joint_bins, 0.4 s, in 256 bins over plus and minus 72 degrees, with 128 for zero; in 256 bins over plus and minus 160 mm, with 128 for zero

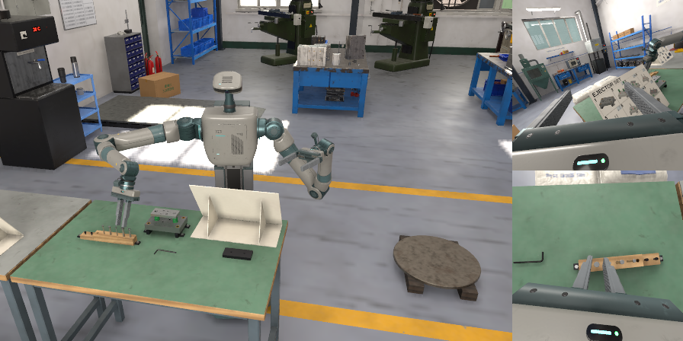R joints 76 72 -79 116 62 -80 69, 597 -474 956, 38 -16 -91, -40 -92 0, 26. L joints 6 34 46 142 -80 77 -18, 442 317 1184, 71 -70 -7, -71 -70 -13, 128. Torso joints 716. Base. Camera 2177 190 2002, -90 -2 -44, -2 100 -1

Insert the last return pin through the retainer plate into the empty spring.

126 128 127 128 126 130 129 51 128 128 128 128 128 128 128 255 128 128 128 128
